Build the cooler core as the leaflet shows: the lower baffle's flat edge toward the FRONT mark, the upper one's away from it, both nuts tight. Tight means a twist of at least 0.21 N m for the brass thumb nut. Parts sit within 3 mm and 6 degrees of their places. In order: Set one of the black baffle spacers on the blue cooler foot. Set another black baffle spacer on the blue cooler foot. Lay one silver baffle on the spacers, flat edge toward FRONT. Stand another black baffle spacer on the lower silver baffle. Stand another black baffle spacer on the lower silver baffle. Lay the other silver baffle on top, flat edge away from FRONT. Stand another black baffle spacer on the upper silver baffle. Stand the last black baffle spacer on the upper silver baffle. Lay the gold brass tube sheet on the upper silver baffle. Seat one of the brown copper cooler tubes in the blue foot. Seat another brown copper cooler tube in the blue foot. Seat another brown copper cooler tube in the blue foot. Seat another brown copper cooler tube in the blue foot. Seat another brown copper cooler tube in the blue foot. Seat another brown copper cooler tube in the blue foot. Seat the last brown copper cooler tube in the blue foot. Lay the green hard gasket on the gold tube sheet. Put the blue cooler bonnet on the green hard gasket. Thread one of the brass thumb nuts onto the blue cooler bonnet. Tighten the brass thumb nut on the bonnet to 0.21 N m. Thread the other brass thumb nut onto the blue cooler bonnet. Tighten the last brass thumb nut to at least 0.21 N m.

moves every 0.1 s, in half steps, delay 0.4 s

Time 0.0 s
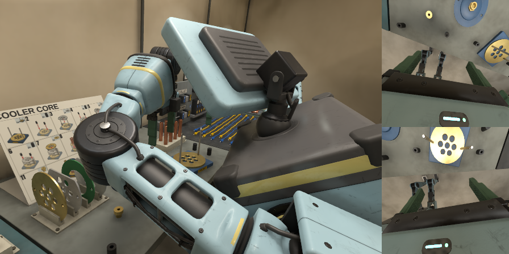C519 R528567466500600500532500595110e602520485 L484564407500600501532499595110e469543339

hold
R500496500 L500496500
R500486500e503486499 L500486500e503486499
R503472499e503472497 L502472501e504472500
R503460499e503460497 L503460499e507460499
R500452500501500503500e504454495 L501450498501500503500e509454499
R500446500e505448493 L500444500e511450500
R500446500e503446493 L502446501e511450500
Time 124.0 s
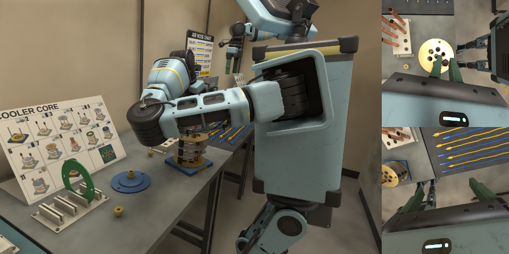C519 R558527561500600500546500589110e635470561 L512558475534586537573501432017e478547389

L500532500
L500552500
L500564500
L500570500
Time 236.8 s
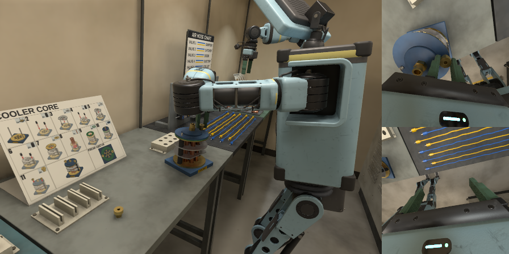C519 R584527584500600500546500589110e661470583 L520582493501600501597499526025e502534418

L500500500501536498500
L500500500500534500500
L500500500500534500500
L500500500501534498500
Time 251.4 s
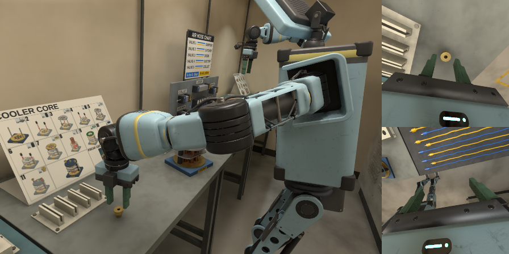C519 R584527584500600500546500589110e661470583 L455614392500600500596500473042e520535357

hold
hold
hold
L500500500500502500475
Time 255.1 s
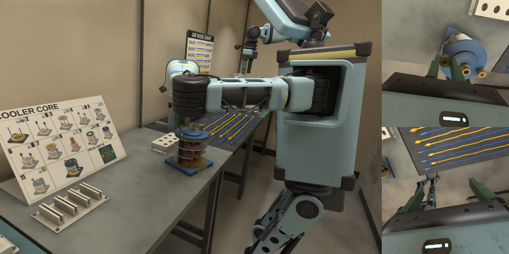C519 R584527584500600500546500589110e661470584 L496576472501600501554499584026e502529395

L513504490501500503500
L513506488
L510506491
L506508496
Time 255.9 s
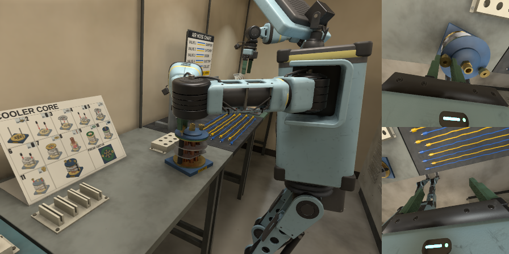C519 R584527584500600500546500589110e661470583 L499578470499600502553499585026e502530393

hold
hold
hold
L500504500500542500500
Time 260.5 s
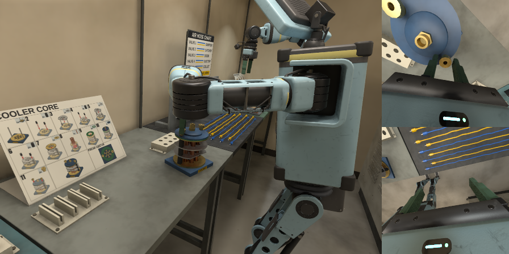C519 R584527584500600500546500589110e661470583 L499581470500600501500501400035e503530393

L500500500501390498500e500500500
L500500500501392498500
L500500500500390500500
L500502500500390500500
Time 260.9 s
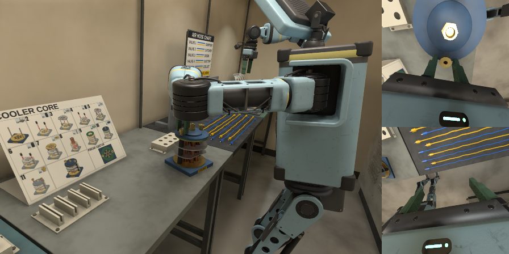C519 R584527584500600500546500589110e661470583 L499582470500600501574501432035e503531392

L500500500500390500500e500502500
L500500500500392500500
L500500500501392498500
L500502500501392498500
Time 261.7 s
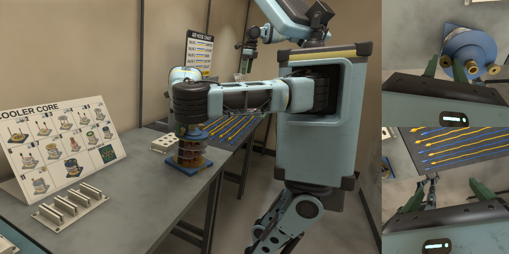C519 R584527584500600500546500589110e661470583 L499582470500600502562499578035e503533393

L500500500500392500500e500502500
L498500499502390501500
L500500500502390501500
L500500500501398498500
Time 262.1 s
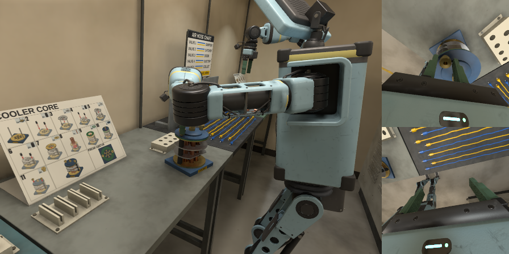C519 R584527584500600500546500589110e661470583 L498582470499600501484499599035e503534393

L500500500501436498500
L500500500500476500500
hold
hold
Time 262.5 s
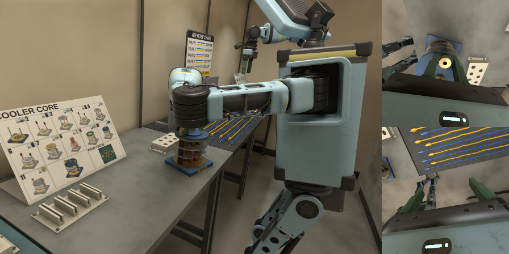C519 R584527584500600500546500589110e661470583 L498582470499600501417498556035e503535393

L502500501500548500479e498490499
L502500501500592500500
L500500500500608500500
L500500500500608500500
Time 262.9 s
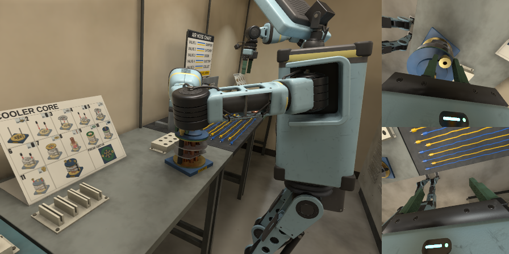C519 R584527584500600500546500589110e661470583 L498582470499600501404499529035e503536393

L500500500500610500500e500490500
L500500500499612502500
L500500500499608502500
L500500500500610500500
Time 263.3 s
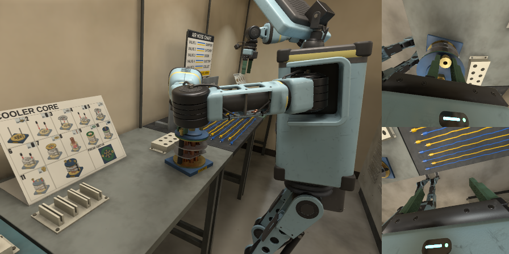C519 R584527584500600500546500589110e661470583 L499582470500600501433499575025e503535393

L500500500500608500500e498492499
L500500500499610502500
L500500500499610502500
L500500500500608500500
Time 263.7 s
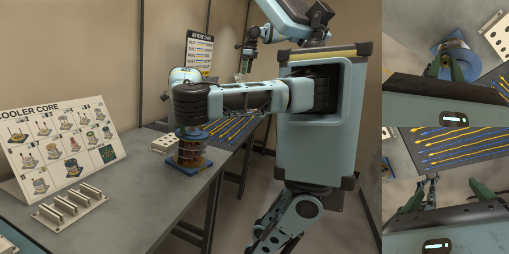C519 R584527584500600500546500589110e661470583 L499582470500600501510499600025e503534393

L500500500500610500500e500492500
L500500500499612502500
L500500500500610500500
L500500500502604501500
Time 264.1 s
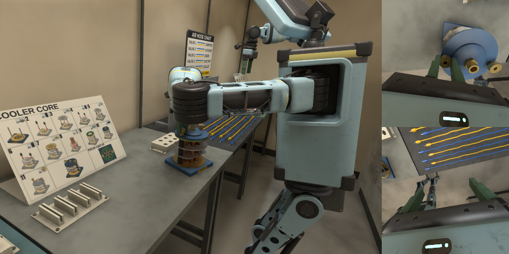C519 R584527584500600500546500589110e661470583 L499582470500600501579499561025e503532393

L500500500501580503500
L500500500500550500500e498492499
L500500500500538500500
L500500500501536503500
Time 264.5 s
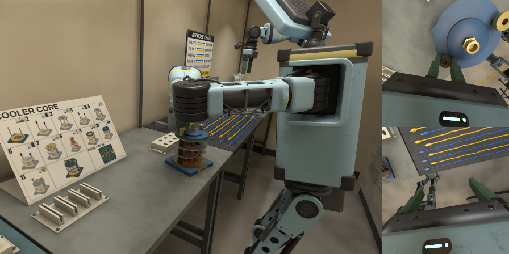C519 R584527584500600500546500589110e661470583 L499582470500600501599500483025e503531393

L500500500500536500500
L500500500500536500500
L500500500502536501500
L500500500500536500500
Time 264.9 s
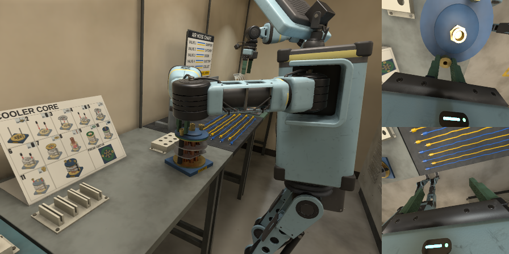C519 R584527584500600500546500589110e661470583 L499582470500600501581500441025e503530393

L500500500500536500500
L500500500502536501500
L500500500500536500500
L500500500500536500500
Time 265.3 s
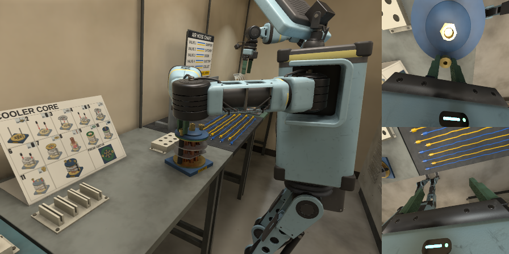C519 R584527584500600500546500589110e661470583 L499582470500600501561501421025e503531393

L500500500502536501500
L500500500500536500500e501492498
L500500500500536500500
L500500500502536501500
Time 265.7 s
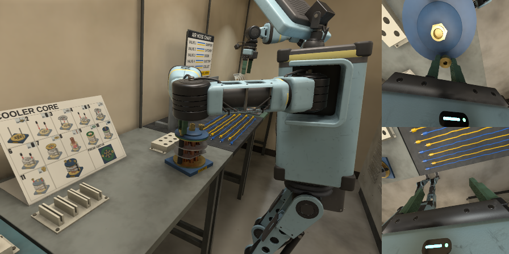C519 R584527584500600500546500589110e661470583 L499582470500600501538501407025e503531393

L500500500502536501500
L500500500500536500500
L500500500500536500500
L500500500502536501500
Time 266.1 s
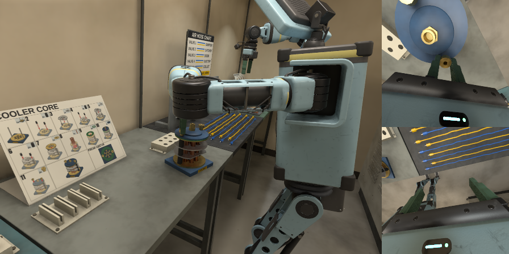C519 R584527584500600500546500589110e661470583 L499582470500600501511501401025e503530393

L500500500502536501500
L500500500500536500500
L500500500500536500500
L500500500502540501500
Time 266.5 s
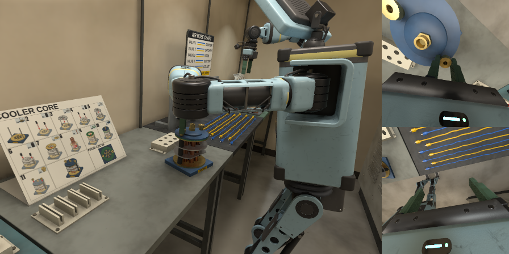C519 R584527584500600500546500589110e661470583 L499582470500600501484501401025e503530393

L500500500502566501500e499492497
L500500500500594500500
L500500500500606500500
L500500500502602501500
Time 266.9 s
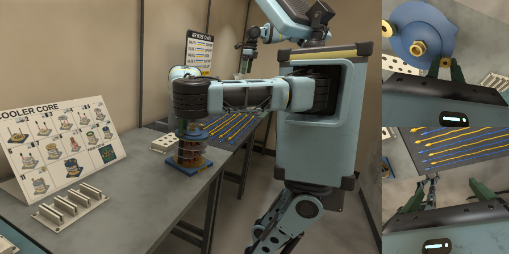C519 R584527584500600500546500589110e661470583 L499582470500600501457501410025e503530393

L500500500502564501500
hold
hold
hold
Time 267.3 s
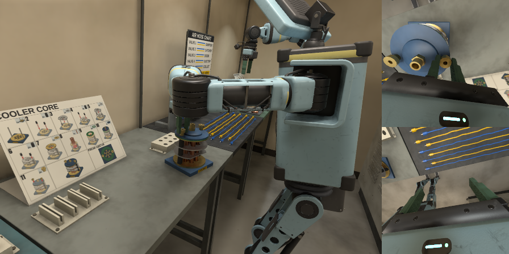C519 R584527584500600500546500589110e661470583 L499582470500600501412500452025e503529393

hold
L500500500500454500514e500496500
L500500500500408500510
L500500500502390501500
L500500500502392501500
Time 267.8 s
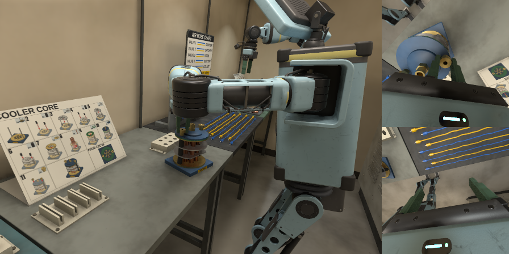C519 R584527584500600500546500589110e661470583 L499582470500600501402500478025e503529393

L500500500500390500500e500500500
L500500500500390500500
L499500502500390500500
L502500501501392498500
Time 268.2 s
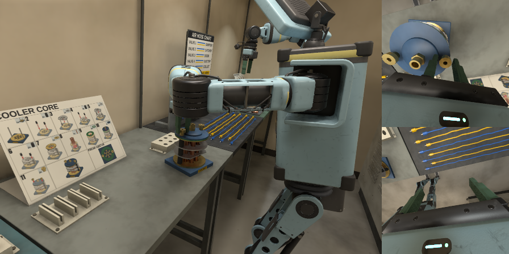C519 R584527584500600500546500589110e661470583 L499582470500600501427500431035e503529393

L500500500501390498500e500500500
L500500500500392500500
L500500500500392500500
L500502500500390500500
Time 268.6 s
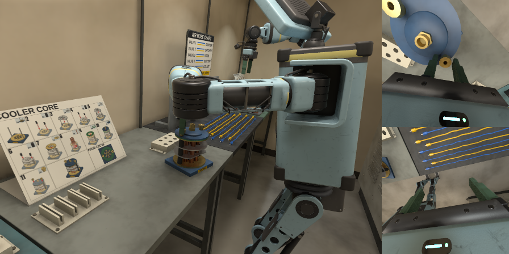C519 R584527584500600500546500589110e661470583 L499582470499600501501501400035e503530393

L500500500500390500500
L500500500501392498500e500500500
L500500500501390498500
L500500500500390500500
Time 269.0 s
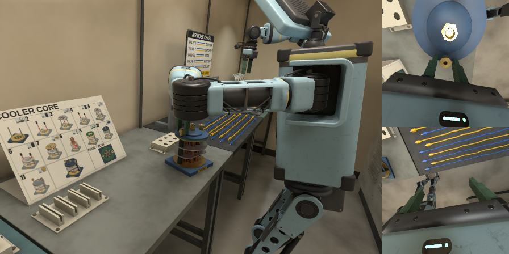C519 R584527584500600500546500589110e661470583 L499582470500600501573501432035e503531393

L500500500500392500500
L500500500500390500500e500502500
L500500500500392500500
L500500500500390500500
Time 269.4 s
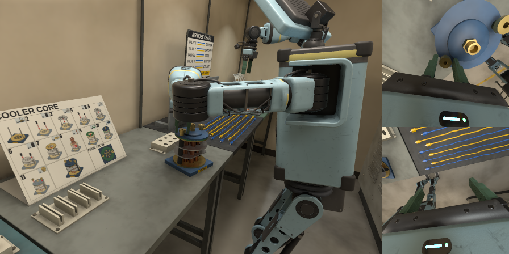C519 R584527584500600500546500589110e661470583 L499582470500600502600500509035e503531392

L500500500501390498500
L500500500501390498500e501502498
L500500500500392500500
L500500500500392500500
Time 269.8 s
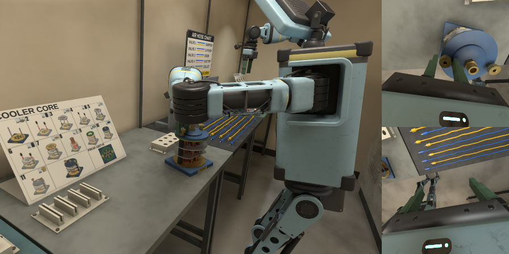C519 R584527584500600500546500589110e661470583 L499582470499600501562499578035e503533393

L502502501500392500500
L500500500500390500500e500504500
L500500500500390500500
L500500500500398500500
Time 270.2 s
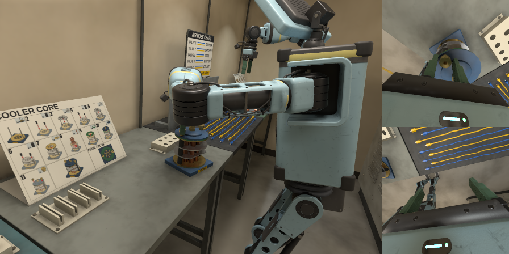C519 R584527584500600500546500589110e661470583 L498582470499600501484499599035e503534393

L500500500500436500500
hold
L500500500502496501500
hold
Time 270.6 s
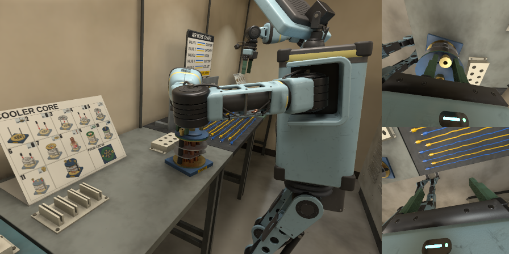C519 R584527584500600500546500589110e661470583 L499582470500600501417499556035e503535393

hold
L500498500500548500479
L498498499500592500500e498488499
L498498499499608502500
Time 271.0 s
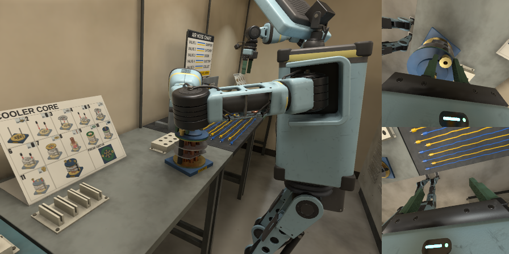C519 R584527584500600500546500589110e661470583 L499582470499600501405499530035e503536393

L500500500499608502500
L500498500499610502500
L500498500499610502500
L500498500499610502500e498488499
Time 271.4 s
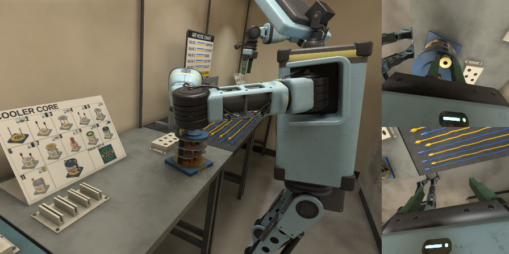C519 R584527584500600500546500589110e661470583 L499582470500600502420499560025e503535393

L500498500499610502500
L500498500499610502500
L500498500499610502500
L500498500499610502500e500490500
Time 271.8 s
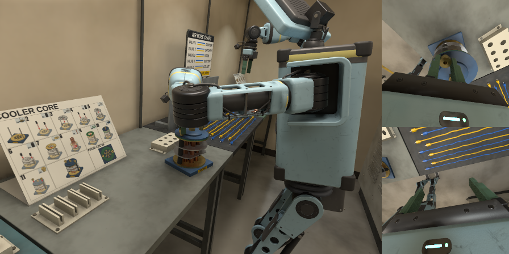C519 R584527584500600500546500589110e661470583 L499582470500600502489498599025e503534393

L500498500499610502500
L500500500499610502500
L500500500499604502500
L500498500501580503500
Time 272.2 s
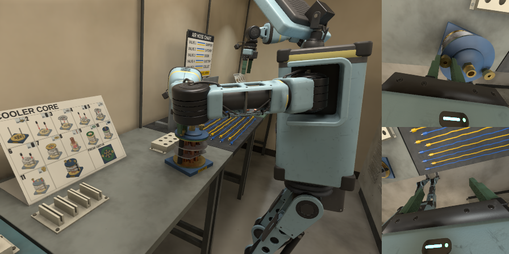C519 R584527584500600500546500589110e661470583 L499582470500600502566499576025e503533392

L500498500501552503500
L500498500499540502500e498492499
L500498500499536502500
L500498500499536502500
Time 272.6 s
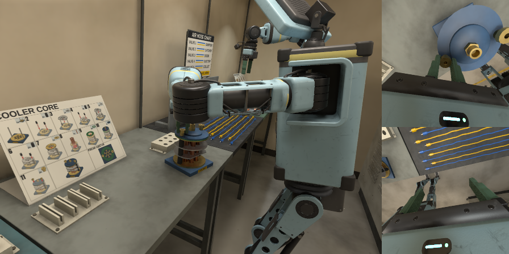C519 R584527584500600500546500589110e661470583 L499582470501600501600499505025e503532393

L500498500501536503500
L500498500501536503500
L500498500499534502500
L500500500500536500500
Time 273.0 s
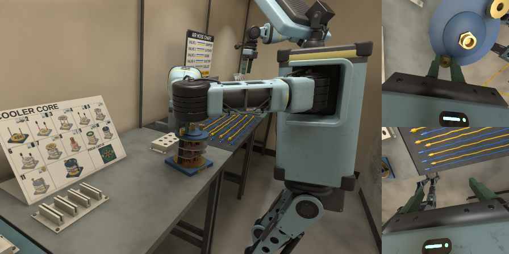C519 R584527584500600500546500589110e661470583 L499582470500600501596500471025e503531393

L500500500500536500500
L500500500499536502500
L500500500501540503500
L500498500502566501500e499490497
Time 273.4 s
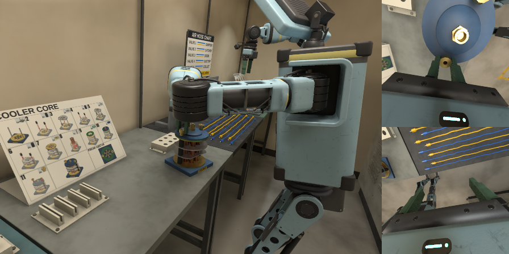C519 R584527584500600500546500589110e661470583 L499582470500600501584500446025e503531393

L500498500500594500500
L500500500500606500500
L500498500502608501500
L500500500502610501500e501492498
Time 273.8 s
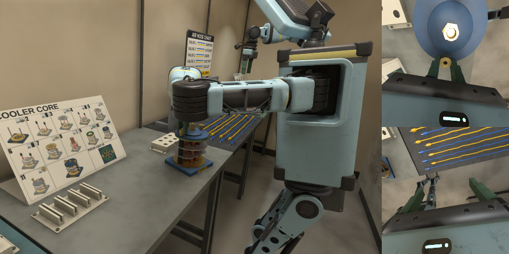C519 R584527584500600500546500589110e661470583 L499582470500600501566501424025e503531393

L500500500502610501500
L500500500502608501500
L500500500502604501500
L500500500502580501500
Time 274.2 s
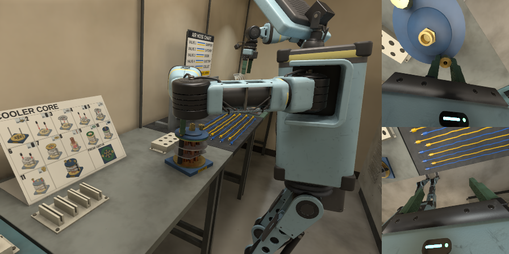C519 R584527584500600500546500589110e661470583 L499582470500600501496501400025e503530393

L500498500502552501500
L500498500502540501500
L500498500502538501500
L500498500502536501500e501492498
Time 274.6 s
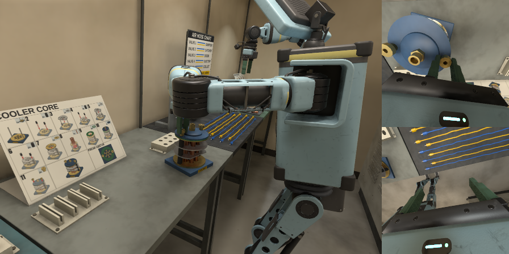C519 R584527584500600500546500589110e661470583 L499582470500600501425500434025e503529393

L500498500500532500500
L500498500500520500500
hold
hold
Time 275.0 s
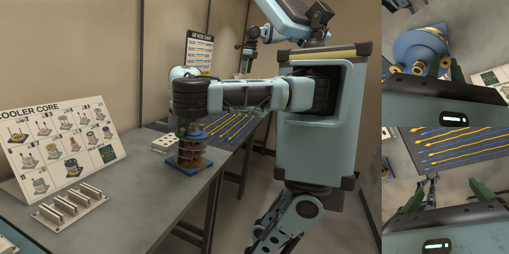C519 R584527584500600500546500589110e661470583 L499582470500600501407500463025e503529393

hold
hold
hold
hold
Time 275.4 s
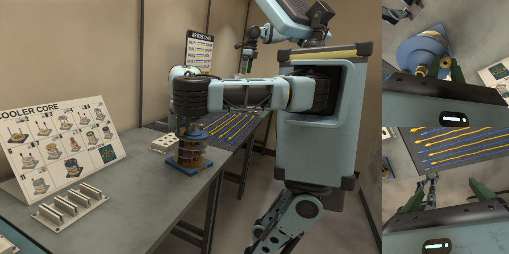C519 R584527584500600500546500589110e661470583 L499582470500600501402500478025e503528393

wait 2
L500496500500454500515
L500496500500408500510
L501500498500392500500
L500502500500390500500e499500497
L500500500500392500500
L500500500500392500500
L500500500500390500500
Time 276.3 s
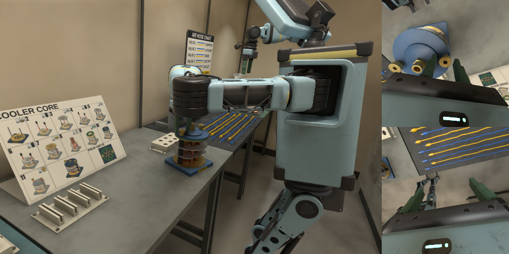C519 R584527584500600500546500589110e661470583 L499581470500600501415500448039e503529393

L500500500500390500500
L500500500500390500500e501500498
L500500500500390500500
L500500500500390500500
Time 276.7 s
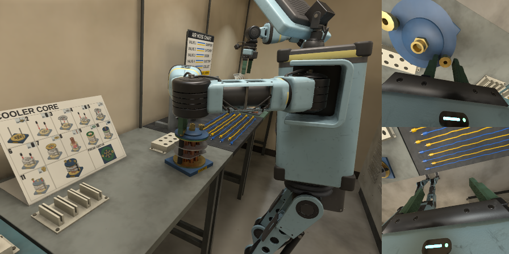C519 R584527584500600500546500589110e661470583 L499582470500600501480501402035e503529393

L500502500501392498500
L500500500500390500500e501500498
L500498500500390500500
L502498501500392500500
